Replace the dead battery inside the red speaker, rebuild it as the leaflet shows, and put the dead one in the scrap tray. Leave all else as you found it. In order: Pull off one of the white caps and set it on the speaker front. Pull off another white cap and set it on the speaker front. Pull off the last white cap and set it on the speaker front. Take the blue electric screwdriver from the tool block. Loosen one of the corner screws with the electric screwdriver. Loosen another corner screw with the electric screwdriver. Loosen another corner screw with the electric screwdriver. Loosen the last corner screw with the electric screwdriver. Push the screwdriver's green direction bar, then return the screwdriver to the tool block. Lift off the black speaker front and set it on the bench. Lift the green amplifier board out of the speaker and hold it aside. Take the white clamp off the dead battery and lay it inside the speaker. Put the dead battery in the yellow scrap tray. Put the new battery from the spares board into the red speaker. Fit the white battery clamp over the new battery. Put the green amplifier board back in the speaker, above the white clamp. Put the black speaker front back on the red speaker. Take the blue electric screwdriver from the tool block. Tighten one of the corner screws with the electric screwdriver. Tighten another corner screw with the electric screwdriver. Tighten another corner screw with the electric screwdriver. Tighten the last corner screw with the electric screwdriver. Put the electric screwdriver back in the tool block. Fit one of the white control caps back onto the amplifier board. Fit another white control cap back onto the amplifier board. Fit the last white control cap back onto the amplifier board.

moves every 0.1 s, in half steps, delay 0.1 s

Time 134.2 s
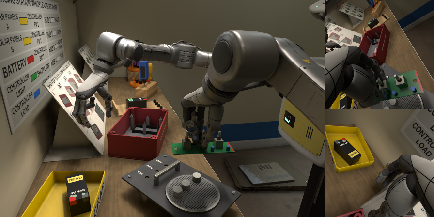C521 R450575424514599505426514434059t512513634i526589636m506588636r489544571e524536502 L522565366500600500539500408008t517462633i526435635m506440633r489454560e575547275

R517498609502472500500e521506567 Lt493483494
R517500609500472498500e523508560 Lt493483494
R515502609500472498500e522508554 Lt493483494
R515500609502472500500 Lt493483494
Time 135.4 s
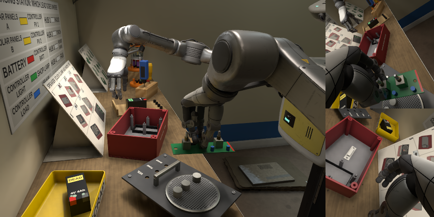C521 R458574493505599514479515403059t512513634i526589636m507588636r489544571e541538534 L522564366500600500539500408009t517462633i526435635m507439634r489454560e575547275

R517500607502472500500 Lt493483493
R517500607502472500500 Lt493483494
R517502607502472500500 Lt493483494
R516508605504472500500 Lt493483494
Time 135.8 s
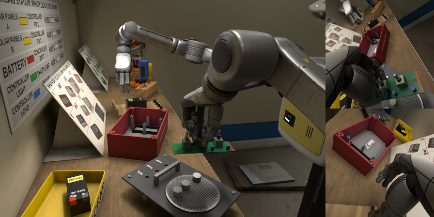C521 R461574516501599515499515401059t512513634i526589636m507588636r489544571e542537535 L522565366500600500539500408009t517462633i526435635m507439634r489454560e575547275

R515532587504476500500 Lt493483494
R513560563502484500500 Lt493483494
R509570535502492500500e492526497 Lt493483494
R505562514 Lt494483494
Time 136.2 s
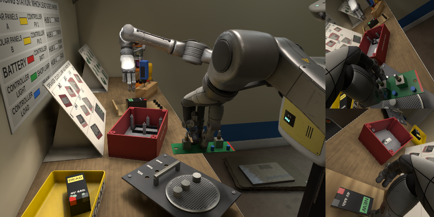C521 R463583533498599515514515402059t512513634i526589636m506588636r489544571e541541535 L522565366500600500539500408009t517462633i526435635m507439634r489454560e575547275

R504534504 Lt494483494
R504512500 Lt494483494
Lt494483494
R504498498 Lt494483494
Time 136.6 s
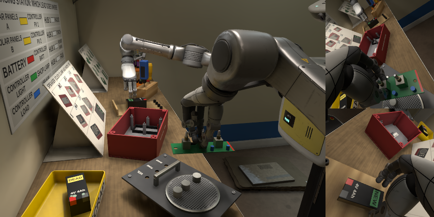C521 R463590534498599516514516402059t512513634i526589636m506588636r489544571e541543535 L522565366500600500539500408009t517462633i526435635m507439634r489454560e575547275

Lt494483494
Lt494483494
R502506496502498500500 Lt494483494
R501516492502496500500 Lt494483494
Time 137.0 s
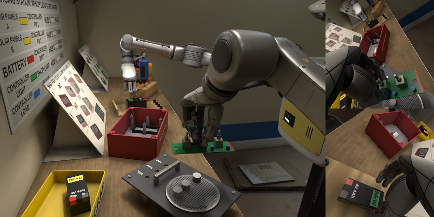C521 R463590533498599517515517403059t512513634i526589636m506588636r489544571e541543535 L522565366500600500539500408009t517462633i526435635m507439634r489454560e574547275

R501526492 Lt494483494
R504532496 Lt494483493
R504534500500500502500 Lt494483493
R504532500 Lt494483494
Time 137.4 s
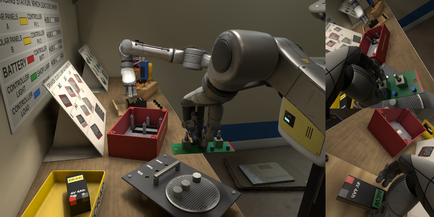C521 R463597532497598517516517403059t512513634i526589636m506588636r489544571e541547536 L522565366500600500539500408009t517462633i526435635m507439634r489454560e574547275

R504522500 Lt494483494
Lt494483494
Lt494483494
R504498498i500499500m500499500 Lt494483494
Rt501504500i500496500m500495500 Lt494483494
